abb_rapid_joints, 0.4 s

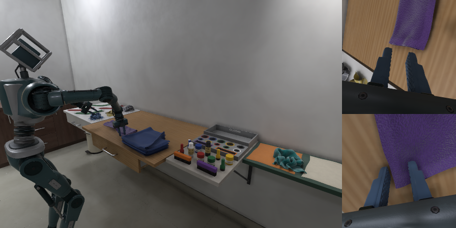R joints 91 20 -127 73 -82 53 -28, 544 -144 835, 8 -1 -100, 98 -18 8, 28. L joints 104 59 -136 115 10 -25 -164, 526 228 947, 72 -33 -61, -65 0 -76, 22. Torso joints 439. Base. Camera -193 -1348 1403, 71 64 -29, 67 -74 -1
T_ROB_R: MoveAbsJ [91.0,19.6,-126.9,73.0,-81.6,52.9,-27.7], vmax, fine, tool0;
T_ROB_R: g_MoveTo 28.0;
T_ROB_L: MoveAbsJ [104.4,59.2,-136.2,115.0,10.1,-25.3,-164.2], vmax, fine, tool0;
T_ROB_L: g_MoveTo 22.0;
Set_torso [439.3];
Set_base [0.0,0.0,0.0];

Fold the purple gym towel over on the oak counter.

T_ROB_R: MoveAbsJ [90.7,19.5,-127.0,72.8,-81.5,52.8,-27.7], vmax, fine, tool0;
T_ROB_R: g_MoveTo 13.0;
T_ROB_L: MoveAbsJ [104.4,59.2,-136.2,115.0,10.2,-25.2,-164.3], vmax, fine, tool0;
Set_base [0.1,-0.2,0.0];
